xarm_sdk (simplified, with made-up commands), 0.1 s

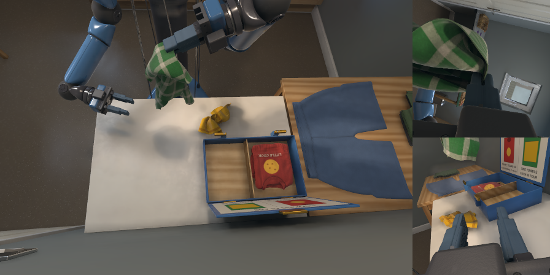R 381 -156 220, 31 95 -3, 95 -31 0, 40. L 420 34 575, 22 -92 -32, 8 -31 95, 3. Base. Camera 751 64 947, -31 9 -95, 6 100 7
right.set_servo_cartesian([381.3, -156.1, 220.4, 176.6, -88.2, 75.4])
right.set_gripper_position(362)
left.set_servo_cartesian([420.3, 34.3, 575.4, 108.5, 0.0, 13.7])
left.set_gripper_position(23)
base.move(0.0, 0.0, 0.0)

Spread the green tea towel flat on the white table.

right.set_servo_cartesian([386.5, -159.0, 221.7, 42.6, -89.8, 208.4])
right.set_gripper_position(452)
left.set_servo_cartesian([425.7, 29.0, 582.0, 107.9, -0.1, 15.7])
left.set_gripper_position(3)
base.move(0.0, -0.2, 0.0)
